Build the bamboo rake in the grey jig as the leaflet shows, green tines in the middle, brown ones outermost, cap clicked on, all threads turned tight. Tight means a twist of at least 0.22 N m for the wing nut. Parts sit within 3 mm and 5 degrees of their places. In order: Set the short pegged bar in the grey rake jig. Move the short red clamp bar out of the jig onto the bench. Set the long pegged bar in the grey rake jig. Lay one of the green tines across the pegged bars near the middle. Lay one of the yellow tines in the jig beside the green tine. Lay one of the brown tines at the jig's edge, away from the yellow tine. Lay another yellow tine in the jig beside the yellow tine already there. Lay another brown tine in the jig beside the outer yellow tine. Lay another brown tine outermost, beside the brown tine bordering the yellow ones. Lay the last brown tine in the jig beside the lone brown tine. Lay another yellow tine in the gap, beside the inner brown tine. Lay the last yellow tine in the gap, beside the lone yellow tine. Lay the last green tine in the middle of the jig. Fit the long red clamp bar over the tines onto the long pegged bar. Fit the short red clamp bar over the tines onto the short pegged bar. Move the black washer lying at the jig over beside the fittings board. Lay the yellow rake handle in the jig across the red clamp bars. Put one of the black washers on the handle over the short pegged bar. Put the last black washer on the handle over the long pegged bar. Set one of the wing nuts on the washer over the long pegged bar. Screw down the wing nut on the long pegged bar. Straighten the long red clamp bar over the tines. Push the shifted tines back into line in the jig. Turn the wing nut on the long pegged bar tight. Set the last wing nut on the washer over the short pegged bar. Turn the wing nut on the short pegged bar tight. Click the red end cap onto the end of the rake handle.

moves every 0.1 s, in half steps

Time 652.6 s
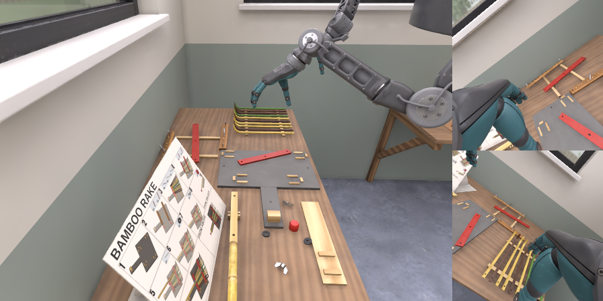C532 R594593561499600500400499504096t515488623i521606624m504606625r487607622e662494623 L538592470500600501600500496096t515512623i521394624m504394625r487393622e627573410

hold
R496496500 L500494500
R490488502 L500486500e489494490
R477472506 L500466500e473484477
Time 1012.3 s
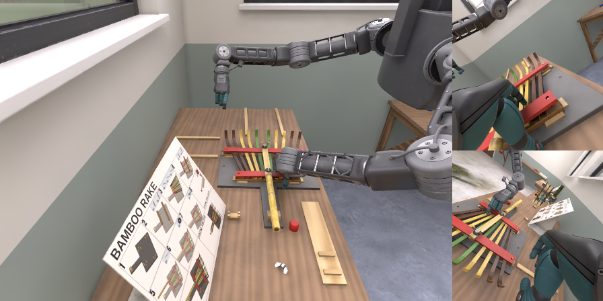C532 R498620525500600500496500400025t516519606i516575608m506543574r490540566e582576567 L551659453500597522497522403054t515500624i514406626m507456574r490460566e603581359

L507510504
Li501504501
hold
Li501503500
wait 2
Li502503501
L506510501
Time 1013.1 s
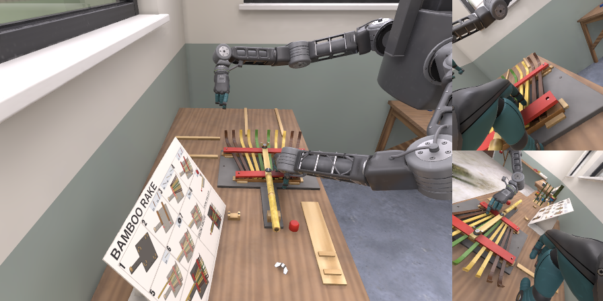C532 R498620525500600500496500400025t516519606i516575608m506543574r490540566e582576567 L551659453500597523497523403053t515500624i514407625m507456574r490460566e603581359

L506504501
L506498501
L502494505
L495490511
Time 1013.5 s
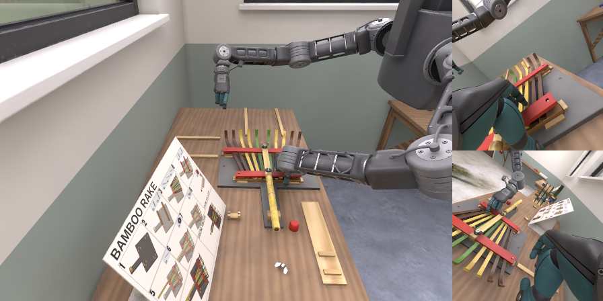C532 R498621525500600500496500400025t516519606i516575608m506543574r490540566e582576567 L552658454501598521497521402052t515500624i516409626m507456574r490460566e603581359

L487490516i500500499
L482494518i499498499
L485496517
L488498519i499498500
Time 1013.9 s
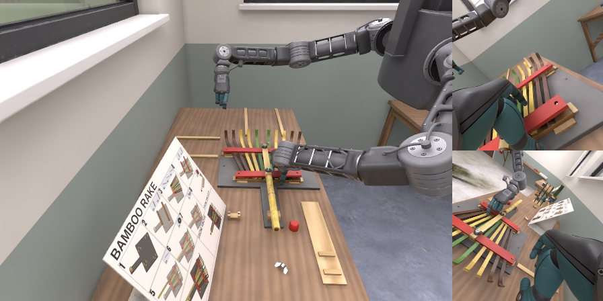C532 R498620525500600500496500400025t516519606i516575608m506543574r490540566e582576567 L549657457501598521497521402053t515500624i515408625m507456574r490460566e600581362

L494498517
L497500514
hold
hold
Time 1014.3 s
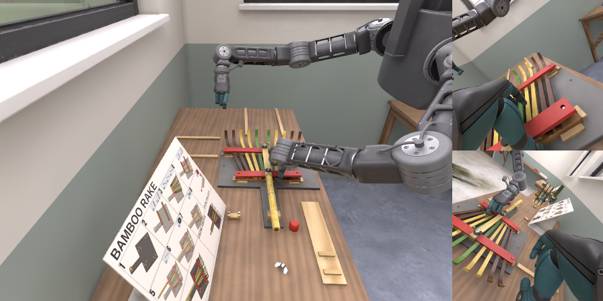C532 R498620525500600500496500400025t516519606i516575608m506543574r490540566e582576567 L548656460501598521497521402053t515500624i515407625m507456574r490460566e598582363

L500500500
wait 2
L503500504
L504500505
L504500505
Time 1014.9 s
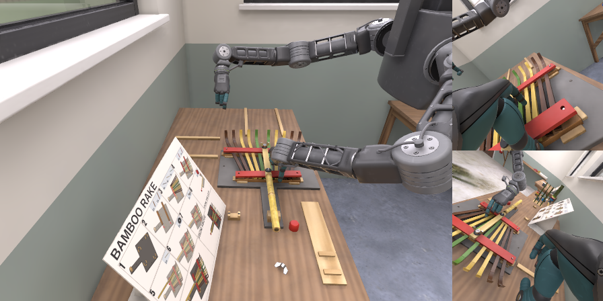C532 R498620525500600500496500400025t516519606i516575608m506543574r490540566e582576567 L549656461501598521497521402053t515500624i515407625m507456574r490460566e598582363

L503500504
L503500504
L502500505
L502500505
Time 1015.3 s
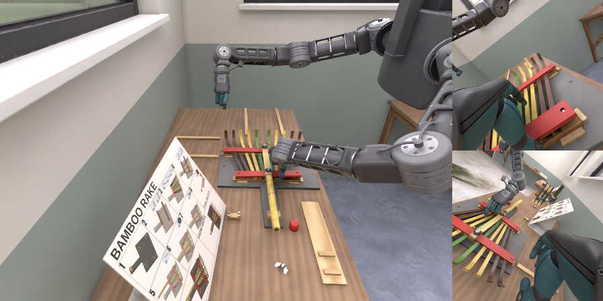C532 R498620525500600500496500400025t516519606i516575608m506543574r490540566e582576567 L549656461501598521497521402055t515501624i515407625m507456574r490460566e598582364

L503500504
Lt501498500
Lt501497500
L501500503
Lt501496501
hold
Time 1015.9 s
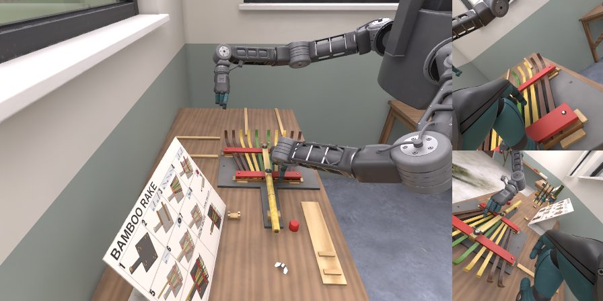C532 R498620525500600500496500400025t516519606i516575608m506543574r490540566e582576567 L549656462501598521497521402055t515502624i515407625m507456574r490460566e598582364

hold
L496498494t501495501
L492494485
L493480487e500482491
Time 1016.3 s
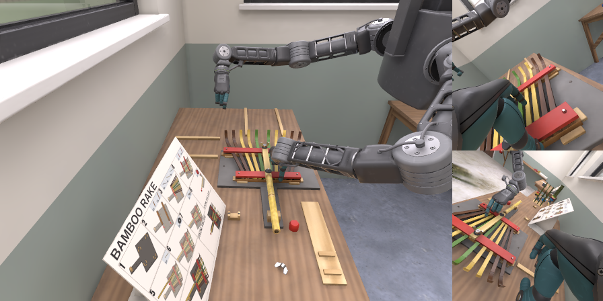C532 R498620525500600500496500400025t516519606i516575608m506543574r490540566e582576567 L549656460501598521497521402052t516498625i515407625m507456574r490460566e599582363

L496466494t500499500
L498456499t499502499
L500456500
L500448500
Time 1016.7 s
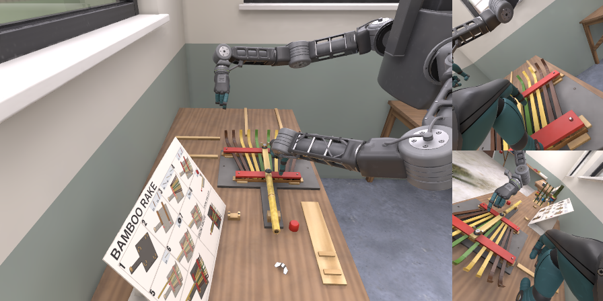C532 R498621525500600500496500400025t516519606i516575608m506543574r490540566e582576567 L548647460501598521497521402053t515499624i515407625m507456574r490460566e599577361

L500436500t500501500
L498420499
L498412499e501460485
L500412500e500458487
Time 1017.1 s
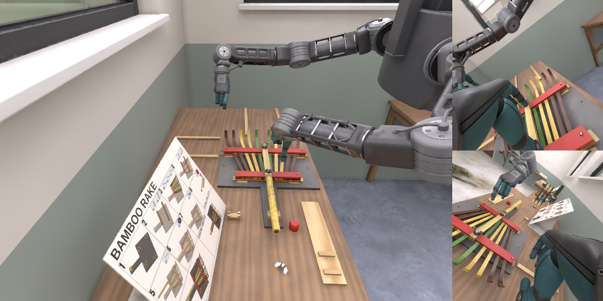C532 R498621525500600500496500400025t516519606i516575608m506543574r490540566e582576567 L548630460501598521497521402053t515500624i515407625m507456574r490460566e599571358

L500420500
L500440500
L502462501
L500482500
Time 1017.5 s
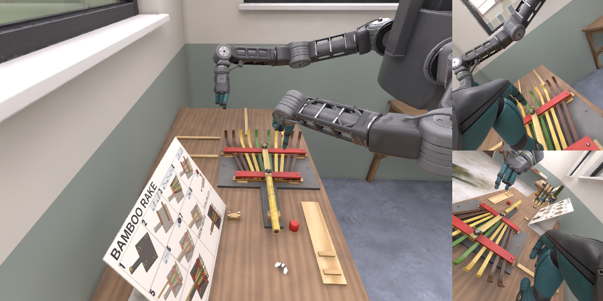C532 R498620525500600500496500400025t516519606i516575608m506543574r490540566e582576567 L549619460501598521497521402053t515500624i515407625m507456574r490460566e599566356

hold
hold
hold
L502502501498500499500
L502502501499498497500
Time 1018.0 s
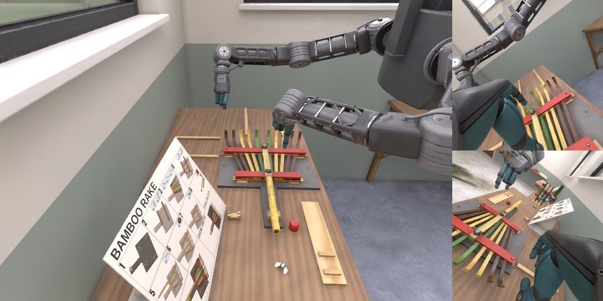C532 R498620525500600500496500400025t516519606i516575608m506543574r490540566e582576567 L549619460501598520497520402053t515500624i515407625m507456574r490460566e599565356

L503504504498498495500
L503506504496496491500
L505508507493494487500
L506510510490492484500
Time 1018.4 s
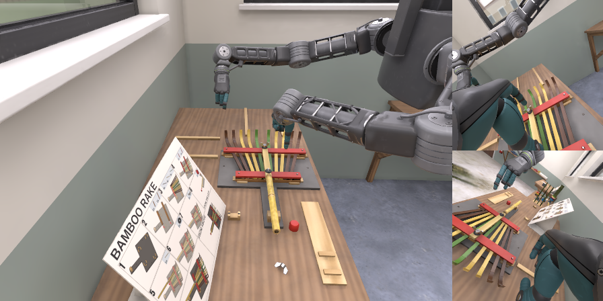C532 R498620525500600500496500400025t516519606i516575608m506543574r490540566e582576567 L550620460508598517502517401053t515500624i515407625m507456574r490460566e598565358

L507512513489492483500
L509514513486490479500e482508518
L511516514483486476500e481510520
L512516515481482475500e476506526
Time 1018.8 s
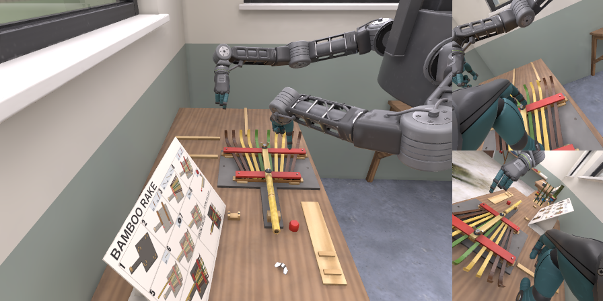C532 R498621525500600500496500400025t516519606i516575608m506543574r490540566e582576567 L552623463522597508512505401053t515500624i515407625m507456574r490460566e594566362

L511516517478480473500e475506528
L511518519476478472500e472506533
L510520521473476473500e470506536
L509520522469472473500e468504540
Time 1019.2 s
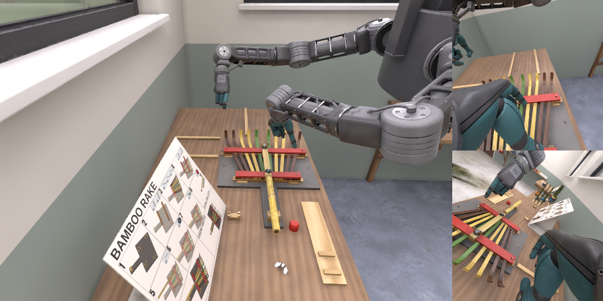C532 R498620525500600500496500400025t516519606i516575608m506543574r490540566e582576567 L555627466540591496527484405053t515500624i515407625m507456574r490460566e588567368

L506518523466468474500e470506541
L505518525464464477500e471504544
L503518524463462481500e468500549
L502518526460458482500e470500550
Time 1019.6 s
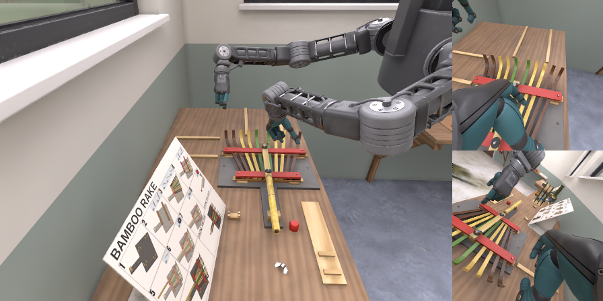C532 R498621525500600500496500400025t516519606i516575608m506543574r490540566e582576567 L557630471557581486544455422053t515500624i515407625m507456574r490460566e582568377

L500518527460454486500e471502553
L497518528460452491500e475504554
L494518529457450496500e475502557
L492516529459448501500e476500560
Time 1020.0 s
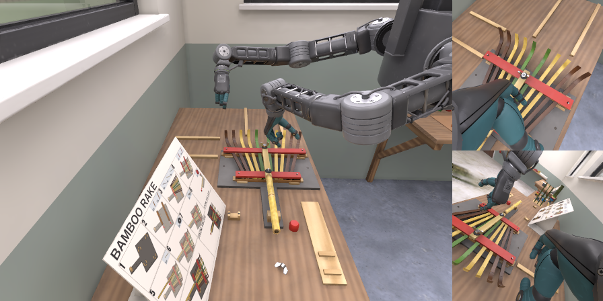C532 R498620525500600500496500400025t516519606i516575608m506543574r490540566e582576567 L557634477567573485562434458053t515500624i515407625m507456574r490460566e577569389

L491514531459446506500e479500559
L487510529461444510500
L485510529463444515500
L484508528467446521500
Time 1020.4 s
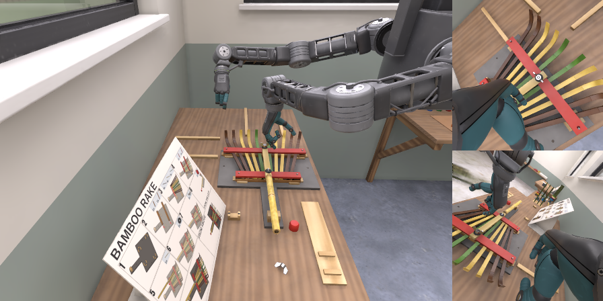C532 R498620525500600500496500400025t516519606i516575608m506543574r490540566e582576567 L554636483565575491576435504053t515500624i515407625m507456574r490460566e573568401

L483504529469446525500e489500557
L480502526471446526500
L480498526474448529500
L479496523477452531500
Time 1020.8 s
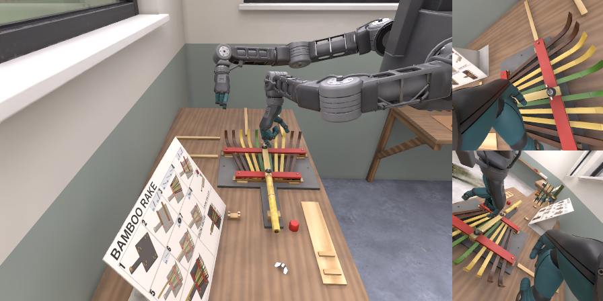C532 R498620525500600500496500400025t516519606i516575608m506543574r490540566e582576567 L550637489552586498577455544053t515500624i515407625m507456574r490460566e571567413

L481492524481454533500
L482492522485458535500
L483490520487460534500
L485488517490464533500
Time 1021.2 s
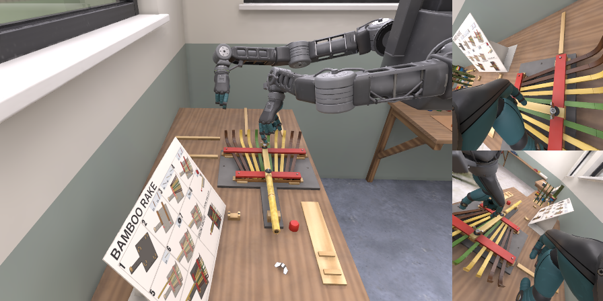C532 R498620525500600500496500400025t516519606i516575608m506543574r490540566e582576567 L545635493530595501568478570053t515500624i515407625m507456574r490460566e570566422

L486486515491468531500
L487484516492472529500
L490486515494476526500
L492488512497480523500
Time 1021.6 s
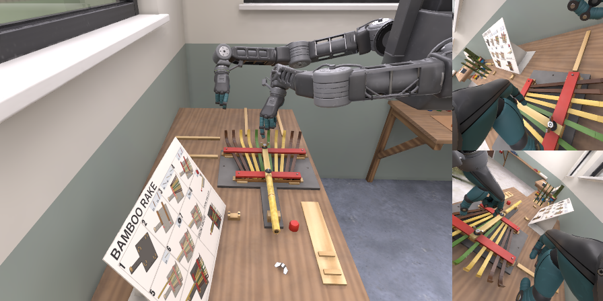C532 R498620525500600500496500400025t516519606i516575608m506543574r490540566e582576567 L542632496510599500556494582053t515500624i515407625m507456574r490460566e571565429

L494490508497484519500
L495490506499486515500
L497492505499490511500
L498496504
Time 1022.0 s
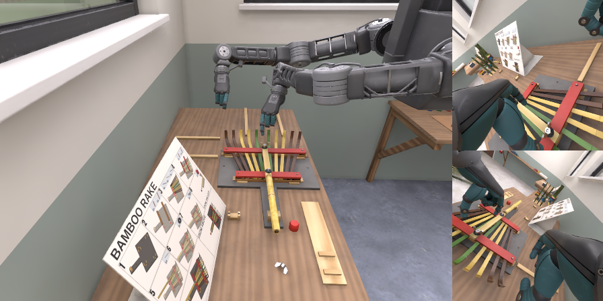C532 R498620525500600500496500400025t516519606i516575608m506543574r490540566e582576567 L541631497500600500549500587053t515500624i515407625m507456574r490460566e571565432

hold
hold
hold
L500512500t501494498i500508493e503514499
L500524500t501489491i500512487e505528503
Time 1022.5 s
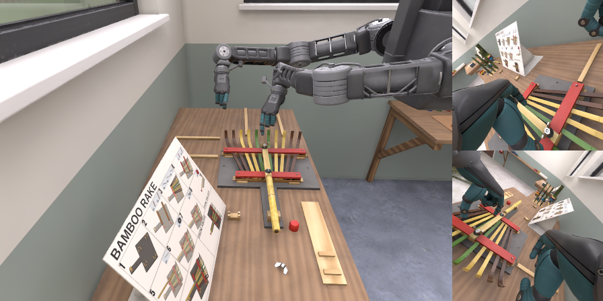C532 R498620525500600500496500400025t516519606i516575608m506543574r490540566e582576567 L541631498500600500549500587050t515498624i515410624m507456574r490460566e572566433

L500542500t501487483i501512483e510542503
L501554503501500503500t500491485i501510489e512542504
L501562503t500490491i501510495e515550505
L501558503t500490497i501510499e517548506
